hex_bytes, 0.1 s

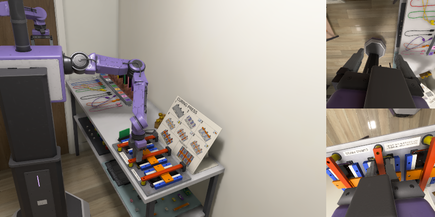R -55 879 1072, 0 100 -1, -52 1 86, 29. L -718 549 1672, 0 100 0, 95 0 32, 94. Base. Camera 923, 4 48 88, 100 -9 0

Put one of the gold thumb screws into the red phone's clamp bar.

7A7856790801800771B06800800800800800800000800800800
